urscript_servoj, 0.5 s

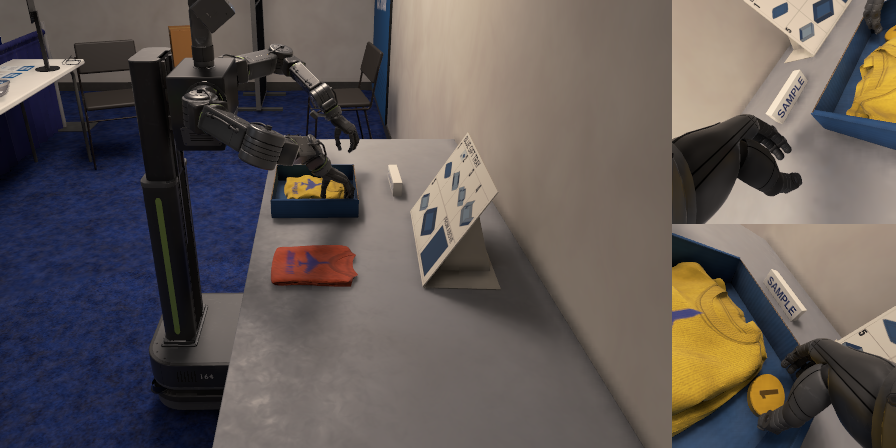R joints 88 57 -113 129 37 -53 70, 446 -150 46, 0 0 -100, 93 38 0, 63, tips 13 1 105, 18 77 105, 4 77 106, -10 77 102, -23 79 90. L joints 93 61 -109 122 54 -47 49, 488 175 88, 1 0 -100, -89 45 -1, 26, tips 12 -20 105, 18 -59 105, 3 -58 105, -11 -59 102, -24 -60 92. Torso joints 681. Base. Camera 402 -1786 808, 3 89 -46, 100 -3 1
servoj([1.5441, 1.0018, -1.9802, 2.2444, 0.6402, -0.9176, 1.2175]) # right
rq_move(56) # right
set_thumb([0.013, 0.001, 0.105]) # right
set_index([0.018, 0.077, 0.105]) # right
set_middle([0.004, 0.077, 0.106]) # right
set_ring([-0.010, 0.077, 0.102]) # right
set_little([-0.023, 0.079, 0.090]) # right
servoj([1.6262, 1.0565, -1.8999, 2.1223, 0.9446, -0.8242, 0.8608]) # left
rq_move(172) # left
set_thumb([0.012, -0.020, 0.105]) # left
set_index([0.018, -0.059, 0.105]) # left
set_middle([0.003, -0.058, 0.105]) # left
set_ring([-0.011, -0.059, 0.102]) # left
set_little([-0.024, -0.060, 0.092]) # left
set_torso([0.681])
set_base([0.000, 0.000, 0.0000])

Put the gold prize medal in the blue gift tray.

servoj([1.6192, 1.0309, -1.9496, 2.2806, 0.7570, -0.9486, 1.1577]) # right
rq_move(55) # right
set_little([-0.023, 0.079, 0.091]) # right
set_thumb([0.012, -0.019, 0.105]) # left
set_ring([-0.010, -0.060, 0.102]) # left
set_little([-0.023, -0.060, 0.092]) # left
